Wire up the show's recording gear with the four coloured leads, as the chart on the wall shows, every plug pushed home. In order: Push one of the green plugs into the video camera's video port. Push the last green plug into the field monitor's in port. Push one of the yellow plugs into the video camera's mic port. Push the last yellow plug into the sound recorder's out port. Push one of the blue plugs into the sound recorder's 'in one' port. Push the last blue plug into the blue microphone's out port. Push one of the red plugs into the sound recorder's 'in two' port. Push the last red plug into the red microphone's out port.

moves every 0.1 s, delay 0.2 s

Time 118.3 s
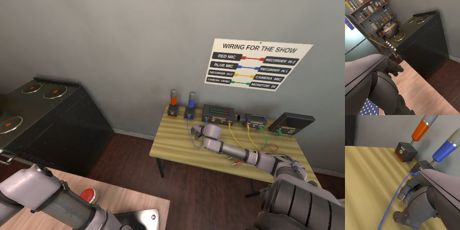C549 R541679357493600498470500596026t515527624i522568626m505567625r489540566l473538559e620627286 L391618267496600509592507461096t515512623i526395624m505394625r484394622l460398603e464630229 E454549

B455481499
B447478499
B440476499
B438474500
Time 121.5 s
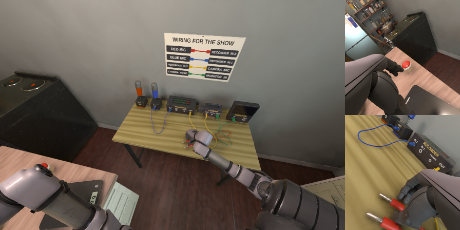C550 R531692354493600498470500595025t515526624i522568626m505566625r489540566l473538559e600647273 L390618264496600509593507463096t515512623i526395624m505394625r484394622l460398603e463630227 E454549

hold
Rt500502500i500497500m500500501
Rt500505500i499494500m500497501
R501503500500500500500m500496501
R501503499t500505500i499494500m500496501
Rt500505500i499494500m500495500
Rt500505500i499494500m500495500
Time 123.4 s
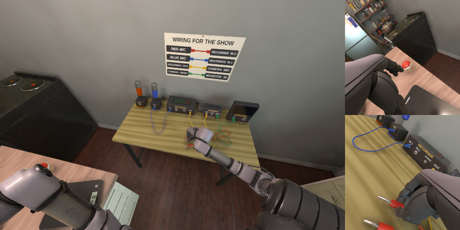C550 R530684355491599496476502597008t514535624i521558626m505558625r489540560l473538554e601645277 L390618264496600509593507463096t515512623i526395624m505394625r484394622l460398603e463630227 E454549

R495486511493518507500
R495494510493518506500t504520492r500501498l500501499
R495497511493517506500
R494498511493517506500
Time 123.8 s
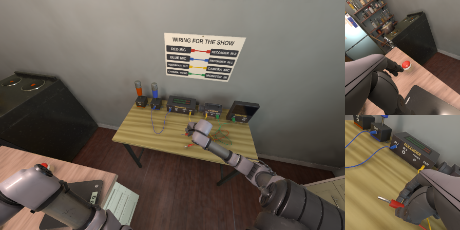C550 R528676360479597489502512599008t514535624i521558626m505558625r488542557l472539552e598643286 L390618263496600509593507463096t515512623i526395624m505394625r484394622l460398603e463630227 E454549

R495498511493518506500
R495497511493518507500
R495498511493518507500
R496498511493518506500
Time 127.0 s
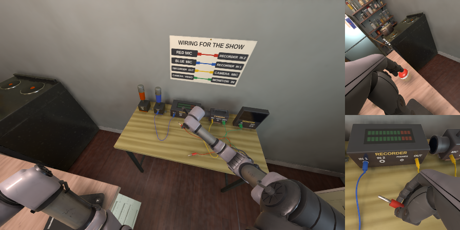C549 R518671375444582492561548563008t515534624i521558626m505558625r488543556l472541550e578640298 L387616268496600509592507461096t515512623i526395624m505394625r484394622l460398603e459628231 E454549

R495500509493518506500
R494501509493518506500
R495502509493517506500
R495501510493517507500
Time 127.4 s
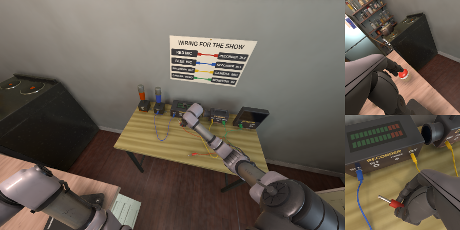C549 R516672379436577499570559541008t515534624i521558626m505558625r488543556l472541550e573639301 L387616268496600509592507461096t515512623i526395624m505394625r484394622l460398603e459628231 E454549

R494500510493518507500
R494501509493518507500
R494503509493518506500
R496505509494517506500
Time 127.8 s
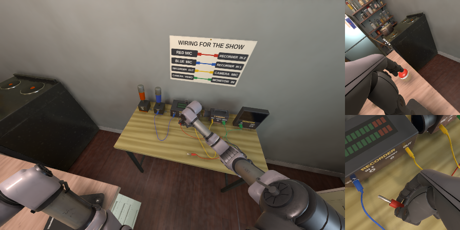C549 R513672383430571507571568519008t515534624i521558626m505558625r488543556l472541550e570638304 L387616268496600509592507461096t515512623i526395624m505394625r484394622l460398603e459628231 E454549

R497510510494517506500
R499516509494515506500
R500517508495512504500
R501514505497508503500
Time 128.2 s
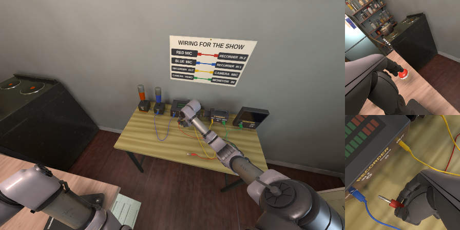C549 R512676388427565519565575493008t515534624i521558626m505558625r488543556l472541550e566636306 L387616268496600509592507461096t515512623i526395624m505394625r484394622l460398603e459628231 E454549

R501508503
hold
hold
hold
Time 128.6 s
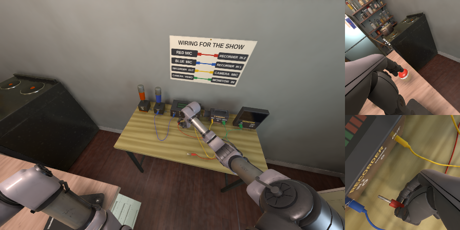C549 R512679389426564523563577487008t515534624i521558626m505558625r488543556l472541550e565636307 L387616268496600509592507461096t515512623i526395624m505394625r484394622l460398603e459628231 E454549

R501502504499502500500
R502504510497503500500
R503506517495505501500
R504506520495505501500
R504505517497504501500t504522492i499486495
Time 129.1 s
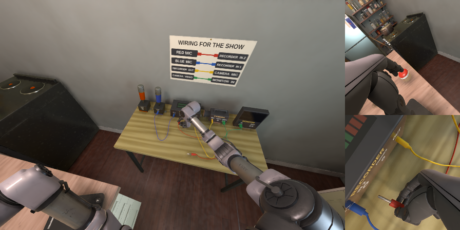C549 R512680392427564523562576483008t515534624i521558626m505558625r488543556l472541550e562634310 L387616268496600509592507461096t515512623i526395624m505394625r484394622l460398603e459628231 E454549

R503502513t504524490i499485494m500492496
R503501509t504522491i499486494m500493496
R502500508t504520493i499486495m500494497
R501499507
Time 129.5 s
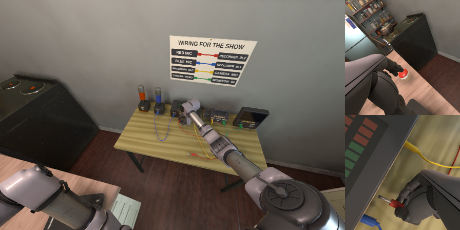C549 R514682399427564524560577477008t515535624i521558626m505558624r488543556l472541550e557630314 L387616268496600509592507461096t515512623i526395624m505394625r484394622l460398603e459628231 E454549

R501499507
R502499507
R501499507
R501499507
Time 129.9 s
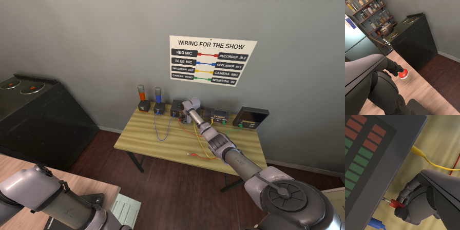C549 R514682402427564524560577477008t515535624i521558626m505558624r488543556l472541550e555627316 L387616268496600509592507461096t515512623i526395624m505394625r484394622l460398603e459628231 E454549

R501498507t504523491i499485494m500492497
R501497506t505525490i499483493m500491496
R501498503500500500500t505528488i499482492m500490495
hold
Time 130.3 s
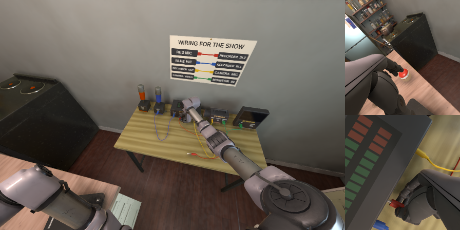C549 R515682404427565523560576477008t515535624i521558626m505558625r488543556l472541550e553625318 L387616268496600509592507461096t515512623i526395624m505394625r484394622l460398603e459628231 E454549

hold
R500498504t506532485i498479491m500488494
R501498505t508545472i498472485m500481489l500500501
R501497507t509546471i498471485m500480489
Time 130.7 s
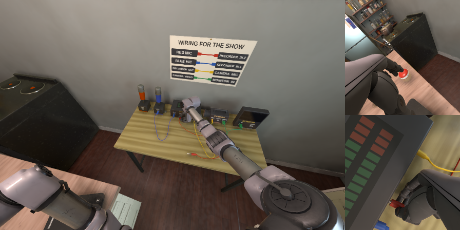C549 R515682404427565523560576477008t515535624i521558626m505558624r488543556l472541550e553625318 L387616268496600509592507461096t515512623i526395624m505394625r484394622l460398603e459628231 E454549

R502496509i498470484m500479488
R502494512t510545471
R503493515
R504493516t509545471i498472486m500478487l500500499
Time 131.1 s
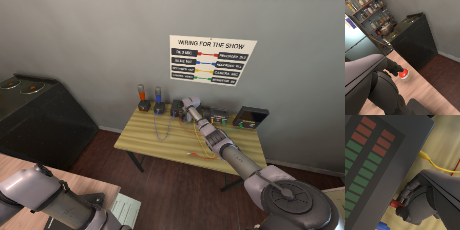C549 R515682405427565522560576476006t513537624i521558626m505558624r488543556l472541551e551622320 L387616268496600509592507461096t515512623i526395624m505394625r484394622l460398603e459628231 E454549

R504493515
R504494513
R504494512
hold
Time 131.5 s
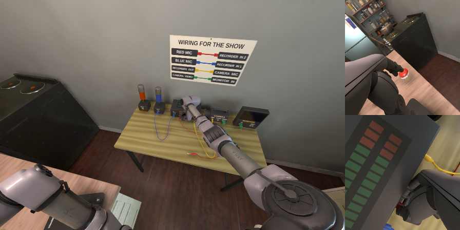C549 R515682407427565522560576475006t513537623i521558626m505559625r488543556l472541551e547618322 L387616268496600509592507461096t515512623i526395624m505394625r484394622l460398603e459628231 E454549

hold
R503495508502501499500
R502497504501500500500
R501499501
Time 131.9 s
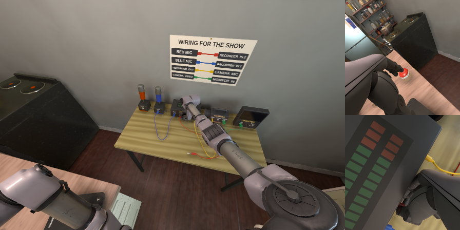C549 R515682407427565522560576475007t513537623i521558626m505559625r488543556l472541550e547617323 L387616268496600509592507461096t515512623i526395624m505394625r484394622l460398603e459628231 E454549

R500500498500500500500
R500500498
hold
hold
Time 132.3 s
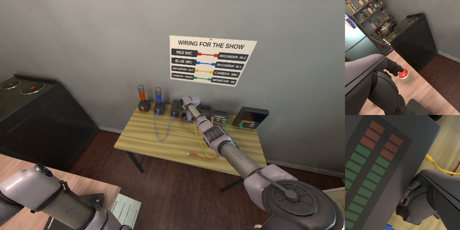C549 R515682407427565522560576475006t513537623i521558626m505558624r488543556l472541550e548619321 L387616268496600509592507461096t515512623i526395624m505394625r484394622l460398603e459628231 E454549

R501500499t506536481i498478490m500483491
Rt502513495i499492497m500494497
R502499499t500499500i500501500m500501500
R502499498
R504497498
R507494496500499500500t500500499i500501500m500501500
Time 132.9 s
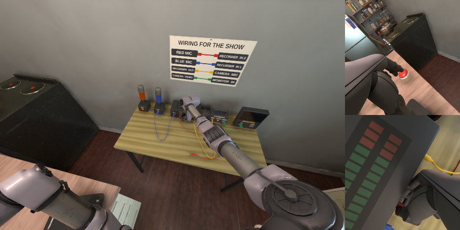C549 R515682406427565522560576475010t514535624i522560626m505559625r488543556l472541550e549620321 L387616268496600509592507461096t515512623i526395624m505394625r484394622l460398603e459628231 E454549

R510486492501497499500t500498500i500503500m500503500
R511481487502494498500t500493500i501507499m500507500r500498504l500498503
R511478482504490496500t501492501i501507499m500509500r500497506l500499504
R509480478505486494500m500506501r500497507l500499504
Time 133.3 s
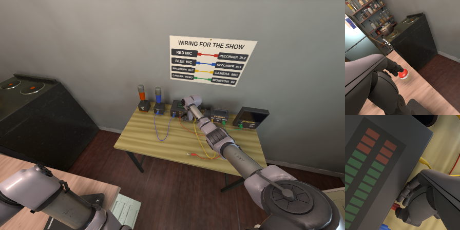C549 R519678404427566521562575477013t514534623i522562626m505561625r488543556l472541551e557625318 L387616268496600509592507461096t515512623i526395624m505394625r484394622l460398603e459628231 E454549

R508488475506484493500i500502500m500502501r500499506l500499505
R508496474506483493500m500499500
R508501474506482493500m500499500l500499504
R508501475506482492500r500500501
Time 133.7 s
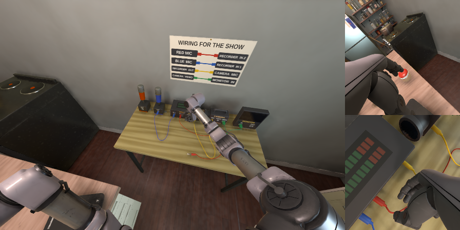C549 R522672394430571512571570496026t515527624i522568625m505568625r489540564l473538557e570631312 L387616268496600509592507461096t515512623i526395624m505394625r484394622l460398603e459628231 E454549

R509502474506482492500
R508502474506482493500
R508502474507483493500
R508501474507483493500
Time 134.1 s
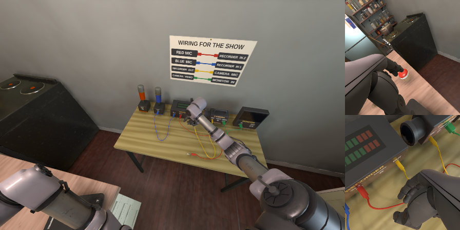C549 R526672383437578502576561521026t515526624i522568625m505568625r489540566l473538559e580635305 L387616268496600509592507461096t515512623i526395624m505394625r484394622l460398603e459628231 E454549

R508502474506483492500
R508502474506482492500
R508502474506482492500
R508502474506483493500
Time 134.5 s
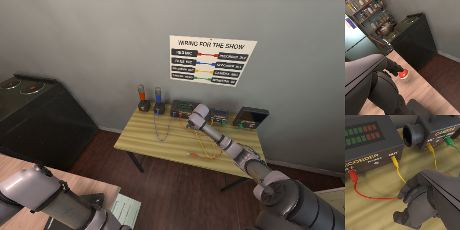C549 R530673372446584495574550545026t515526624i522568625m505568625r489540566l473538559e589637298 L387616268496600509592507461096t515512623i526395624m505394625r484394622l460398603e459628231 E454549

R508502473506483493500
R508502473506482492500
R508502473507482492500
R507502474507483493500
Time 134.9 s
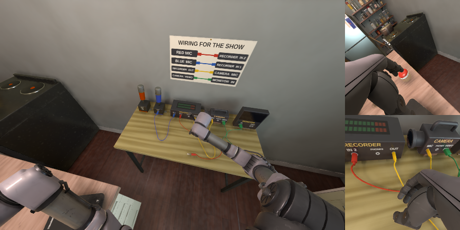C549 R534674361457590491565537566026t515526624i522568625m505568625r489540566l473538560e598637290 L387616268496600509592507461096t515512623i526395624m505394625r484394622l460398603e459628231 E454549

R508502473506483493500
R508502473506483492500
R508502473506483492500
R507503473506483492500
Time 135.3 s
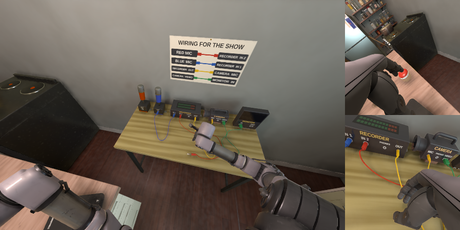C549 R538675350470595491549523584026t515526624i522568625m505568625r489540566l473538560e605638281 L387616268496600509592507461096t515512623i526395624m505394625r484394622l460398603e459628231 E454549

R507503473506483493500
R507502473507483493500
R508502473507483493500
R507503475506484493500
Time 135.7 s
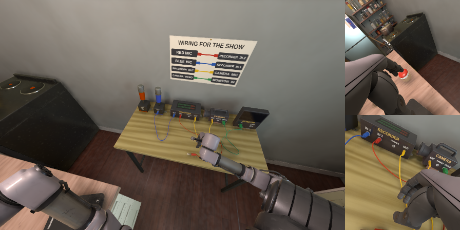C549 R542676339483598495529510595026t515526624i522568625m505568625r489540566l473538560e610638268 L387616268496600509592507461096t515512623i526395624m505394625r484394622l460398603e459628231 E454549

R505502481504488495500
R504501487502492496500
hold
hold
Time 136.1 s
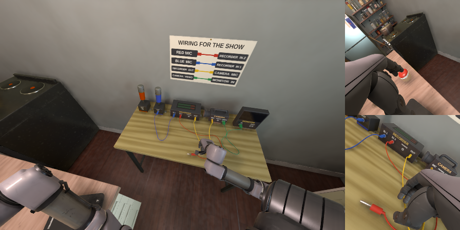C549 R545677330492600500510501600026t515526624i522568625m505568625r489540566l473538560e613638257 L387616268496600509592507461096t515512623i526395624m505394625r484394622l460398603e459628231 E454549

hold
R495503501
R489507501
R482513501
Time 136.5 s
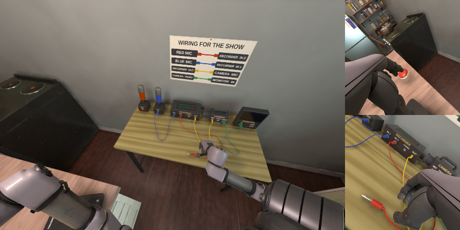C549 R545677329493600500508500600026t515526624i522568625m505568625r489540566l473538560e612639256 L387616268496600509592507461096t515512623i526395624m505394625r484394622l460398603e459628231 E454549

R479517501501501500500
R482519501
R489519500
R497518501
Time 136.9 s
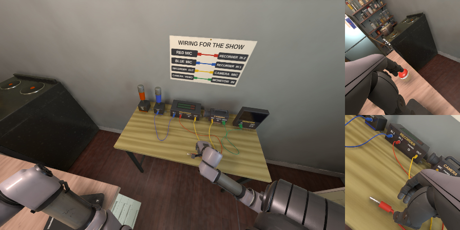C549 R538683330493600501509500600026t515526624i522568625m505568625r489540566l473538560e596649247 L387616268496600509592507461096t515512623i526395624m505394625r484394622l460398603e459628231 E454549

R500516500
R500511500
R500507500
hold
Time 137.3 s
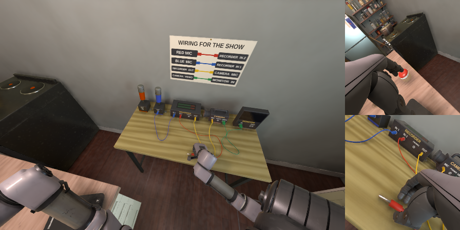C549 R536689330493600501509500600026t515526624i522568625m505568625r489540566l473538560e593650245 L387616268496600509592507461096t515512623i526395624m505394625r484394622l460398603e459628231 E454549

hold
Rt501502500i500498500m500499501
Rt500505500i500495500m500496501
Ri500495500
Rt500505500i499495500m500495500
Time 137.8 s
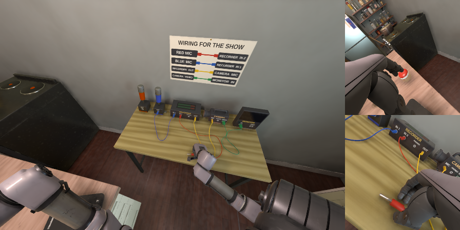C549 R536690330493600501509499600025t515526624i522567625m505566625r489540566l473538560e593650245 L387616268496600509592507461096t515512623i526395624m505394625r484394622l460398603e459628230 E454549

Rt500504500i499495500m500495500
Rt500504500i499495500m500495500
Rt500504500i499494500m500496500
Rt501500500i500499500m500495501
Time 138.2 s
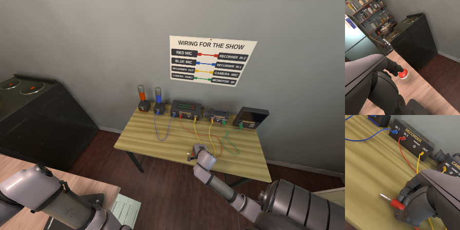C549 R536690330493600501509499600013t515532624i522560626m505560625r489540566l473538560e593650245 L387616268496600509592507461096t515512623i526395624m505394625r484394622l460398603e459628230 E454549

Rt501507498i500496498m500498499
Rt502518494i499491496m500494497r500501498l500500498
Rt503528489i499487495m500491495r500500497
Rt503529488i499486494m500489494r500500497l500500497
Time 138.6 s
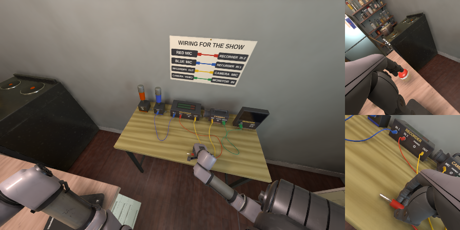C549 R536690330493600501509499600011t515532625i521558625m505558625r489540566l473538559e593650245 L387616268496600509592507461096t515512623i526395624m505394625r484394622l460398603e459628230 E454549

R501502499i499485494r500500497
R501500499r500500497l500500498
R500495500r500500497l500500498
R497486502499501501500t503524490i499487495m500490495r500501497l500500498
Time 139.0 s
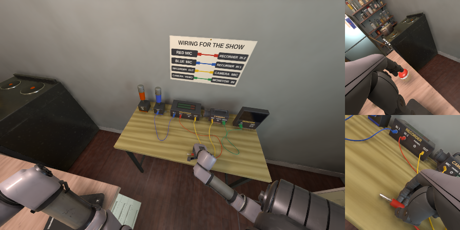C549 R536690330493600501509500600008t514534624i521558625m505558624r489540561l473538556e593650245 L387616268496600509592507461096t515512623i526395624m505394625r484394622l460398603e459628231 E454549

R492477506498503502500t503519493i499490496m500492496r500501497l500501498
R487471511498505503500t504519493l500501498
R484469515497507504500r500501498l500501498
R484474517496509506500l500501498
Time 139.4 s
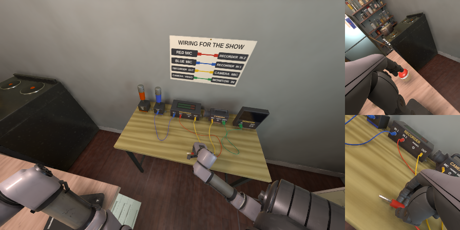C549 R534684332491600499512502599009t514534624i521558625m505558625r488541558l473538554e590651250 L387616268496600509592507461096t515512623i526395624m505394625r484394622l460398603e459628231 E454549

R487480519495512507500
R490489521494514508500r500501499l500501499
R491494522493514508500
R492496521493514508500
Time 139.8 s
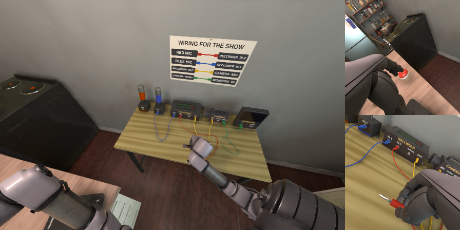C549 R528674338482598496525509596009t514534624i521558625m505558624r488542556l472540551e584653263 L387616268496600509592507461096t515512623i526395624m505394625r484394622l460398603e459628231 E454549

R493497519494514508500
R495498514496511506500
R497499510497507504500
R498499505
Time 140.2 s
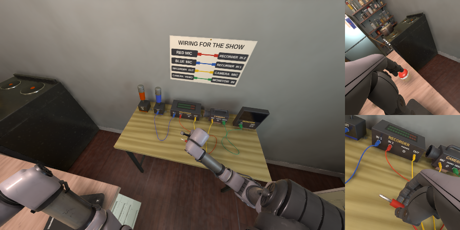C549 R524672346470595491542522588009t514534624i521558625m505558624r488543555l472540551e583650274 L387616268496600509592507461096t515512623i526395624m505394625r484394622l460398603e459628231 E454549

R499500502500501501500
R500500500
R500500499500500500500
hold
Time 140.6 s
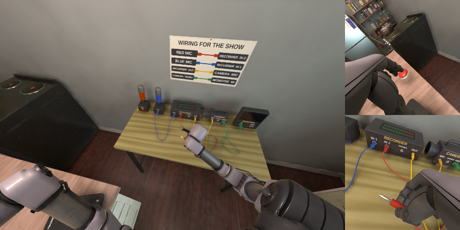C549 R523672348467594491545524586009t514534624i521558625m505558624r488543555l472540551e582650276 L387616268496600509592507461096t515512623i526395624m505394625r484394622l460398603e459628231 E454549

R500500500
B505503500
B513509500
B524516500
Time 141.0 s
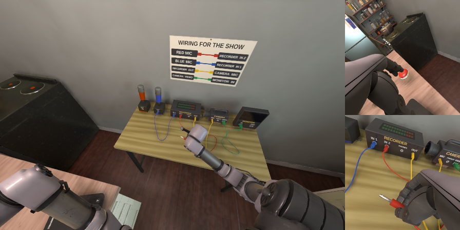C549 R523672348467594491545524586009t514534624i521558625m505558624r488543555l472540551e582650276 L386616268496600509592507461096t515512623i526395624m505394625r484394622l460398603e458628231 E454549

B534522500
B543527500
B549532500
B554535501
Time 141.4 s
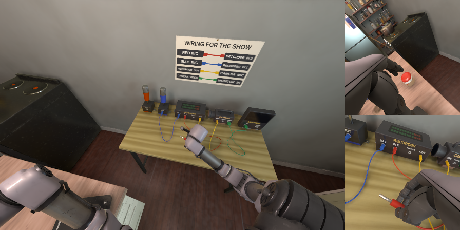C549 R521674348467594491546524586009t514534624i521558625m505558624r488543555l472540551e580652275 L384618268496600509592507461096t515512623i526395624m505394625r484394622l460398603e456631230 E454549

B557537501
B559538500
B558537500
B556536500
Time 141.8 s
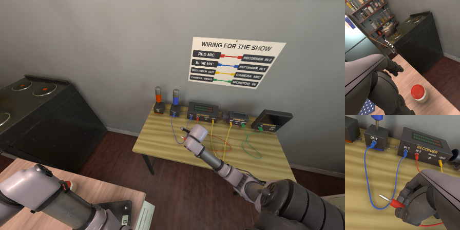C549 R522671348467594491545524586009t514534624i521558625m505558624r488543555l472540551e581649276 L385615268496600509592507461096t515512623i526395624m505394625r484394622l460398603e457628230 E454549

B552533501
B546529500
B538524500
B529519500
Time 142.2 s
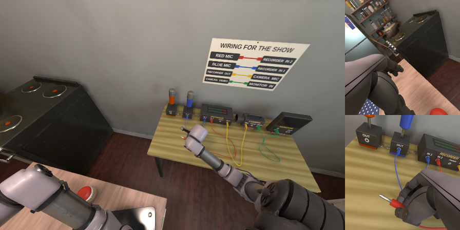C548 R520672349467594491545524586009t514534624i521558625m505558624r488543555l472540551e580650277 L384616269496600509592507461096t515512623i526395624m505394625r484394622l460398603e456628231 E454549

B519513500
B509506500
hold
hold
